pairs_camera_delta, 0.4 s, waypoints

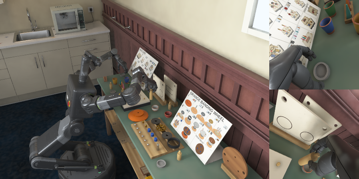R 130 12 1862, 4 86 51, 96 -18 23, 17, tips 16 33 123, 24 65 125, 6 64 125, -10 43 56, -22 42 51. L -128 -187 2435, 4 86 51, -84 -25 49, 69, tips 15 -5 124, 24 -89 125, 6 -89 125, -10 -41 66, -22 -39 60. Base. Camera 1120, -4 -86 -51

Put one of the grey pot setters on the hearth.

R: position x=-52 y=-19 z=+47 rotation rx=+0.0 ry=-0.2 rz=+0.2 grip=-15 thumb thumb_x=+4 thumb_y=+27 thumb_z=-12 index index_x=-3 index_y=-15 index_z=-5 middle middle_x=+0 middle_y=-13 middle_z=-6 ring ring_x=+0 ring_y=+0 ring_z=+0 little little_x=+1 little_y=+0 little_z=+0 | L: position x=+0 y=+0 z=+0 grip=+1 thumb thumb_x=+0 thumb_y=+1 thumb_z=+0 index index_x=+0 index_y=-1 index_z=+0 middle middle_x=+0 middle_y=+1 middle_z=+0 ring ring_x=+0 ring_y=+0 ring_z=+0 little little_x=+0 little_y=+0 little_z=+0 | base forward=+0 left=+0 turn_left=+0.0
